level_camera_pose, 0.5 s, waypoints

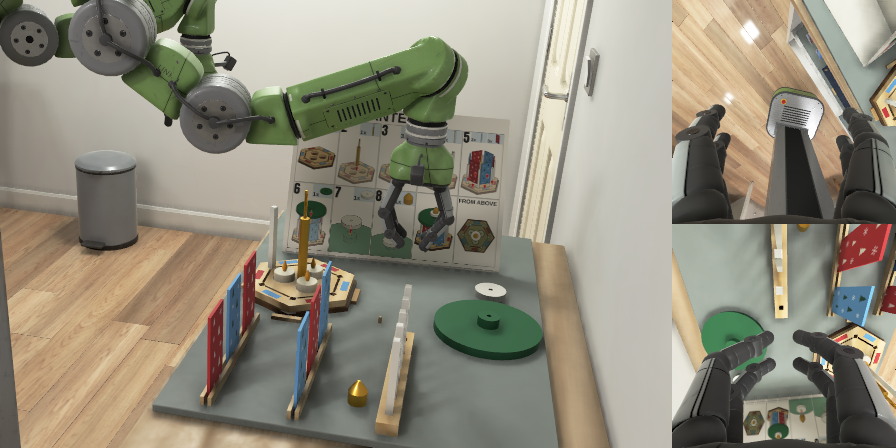R 148 463 1121, -1 100 0, -99 -1 17, 20, tips 18 -18 146, 18 18 146, -18 18 147, -18 -18 147. L -248 436 1547, 0 100 0, 65 0 -76, 126, tips 18 74 147, 18 -74 147, -18 -74 147, -18 74 147. Base. Camera 657, 3 37 93, 100 -7 0
R537616530499600500401499517020t500500500i500500500m500500500r500500500 L438609637500600500565500424126t500500500i500500500m500500500r500500500 B500500500

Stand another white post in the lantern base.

R536627518500600500401500516020 L438609637500600500566500425126
